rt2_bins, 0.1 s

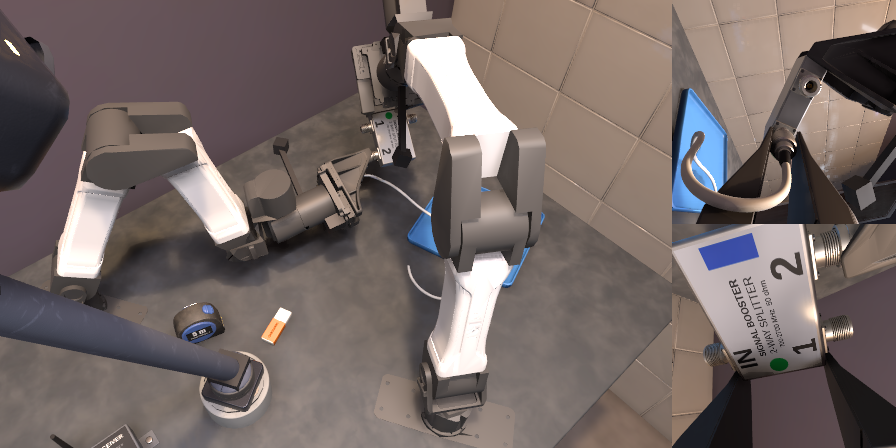R 465 -103 198, 59 32 -74, -49 87 -2, 59. L 389 -86 155, 68 -72 12, -32 -15 94, 19. Camera -240 -221 783, 60 17 -78, 28 -96 0

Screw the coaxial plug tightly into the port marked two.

0 128 128 128 128 128 128 87 128 128 128 128 128 128 113
